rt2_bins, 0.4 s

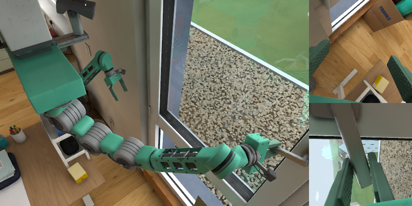R 507 -843 1588, 94 -23 -27, -33 -28 -90, 25. L 359 -3 1254, 13 -48 -87, -82 -55 18, 104. Base. Camera -54 -927 2206, 41 56 -72, 81 -58 1

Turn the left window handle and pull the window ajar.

0 127 132 145 173 129 127 254 128 128 128 128 128 128 0 128 128 128
